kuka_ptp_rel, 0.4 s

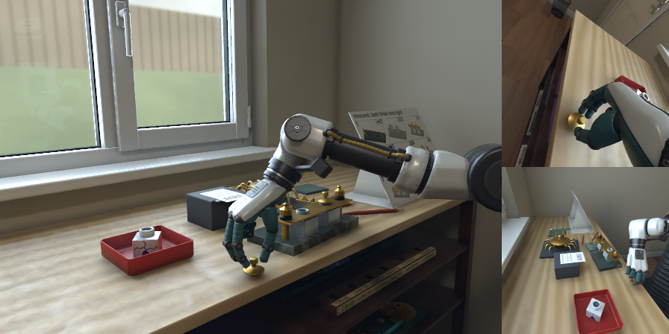R joints 38 -6 72 19 -78 -39, 613 -112 33, 0 0 -100, 74 67 0, 22, tips 15 29 124, 23 66 125, 6 65 125, -10 40 66, -21 39 60. Torso joints 318. Base. Camera 383 517 317, 34 -92 -18, -94 -34 -2

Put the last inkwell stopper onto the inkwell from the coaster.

GRIP(6.8)
SET_thumb({thumb_x 0.1, thumb_y 3.5, thumb_z 0.0})
SET_index({index_x 0.0, index_y -3.9, index_z 0.0})
SET_middle({middle_x 0.0, middle_y -4.9, middle_z 0.1})
